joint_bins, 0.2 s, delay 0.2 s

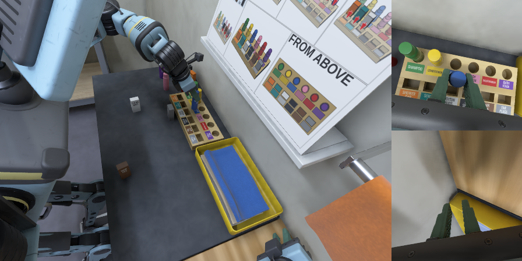R joints 117 69 -91 86 -63 37 -101, 656 -385 866, 62 49 -61, -71 0 -71, 20. L joints 138 37 -101 105 -106 74 71, 608 159 914, 49 -1 -87, -1 -100 1, 26. Torso joints 312. Base. Camera 348 -407 1440, 29 58 -77, 93 -35 9

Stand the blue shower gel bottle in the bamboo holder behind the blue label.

128 128 128 128 128 128 128 45 127 127 128 124 128 127 125 49 128 128 128 128
